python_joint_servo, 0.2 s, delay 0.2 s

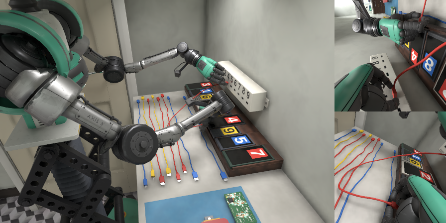R joints 40 10 -36 64 68 -73 -51, 495 5 879, -18 12 -98, 25 96 7, 7, tips 18 31 106, 18 63 108, 7 43 74, -10 41 66, -22 39 59. L joints 34 20 -20 81 70 -55 -112, 637 103 1017, 82 -16 -55, 18 98 -3, 12, tips 16 -28 124, 15 -66 125, 7 -44 66, -10 -41 60, -22 -41 54. Torso joints 363. Base. Camera 213 -686 1418, 18 83 -52, 97 -25 -6
right.servo_j([0.696, 0.183, -0.635, 1.116, 1.184, -1.281, -0.883])
right.gripper.move(0.007)
right.move_thumb(0.018, 0.031, 0.106)
right.move_index(0.018, 0.063, 0.108)
right.move_middle(0.007, 0.043, 0.074)
right.move_ring(-0.010, 0.041, 0.066)
right.move_little(-0.022, 0.039, 0.059)
left.servo_j([0.590, 0.344, -0.341, 1.418, 1.216, -0.957, -1.959])
left.gripper.move(0.012)
left.move_thumb(0.016, -0.028, 0.124)
left.move_index(0.015, -0.066, 0.125)
left.move_middle(0.007, -0.044, 0.066)
left.move_ring(-0.010, -0.041, 0.060)
left.move_little(-0.022, -0.041, 0.054)
torso.move(0.363)
base.move(0.000, 0.000, 0.000)

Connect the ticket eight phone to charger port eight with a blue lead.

right.servo_j([0.696, 0.186, -0.634, 1.129, 1.183, -1.286, -0.873])
right.gripper.move(0.006)
right.move_thumb(0.017, 0.032, 0.107)
right.move_index(0.018, 0.062, 0.108)
right.move_middle(0.006, 0.043, 0.074)
left.servo_j([0.589, 0.346, -0.341, 1.427, 1.213, -0.960, -1.951])
left.gripper.move(0.011)
left.move_index(0.015, -0.065, 0.125)
left.move_middle(0.006, -0.044, 0.072)
left.move_ring(-0.010, -0.040, 0.065)
left.move_little(-0.021, -0.039, 0.059)
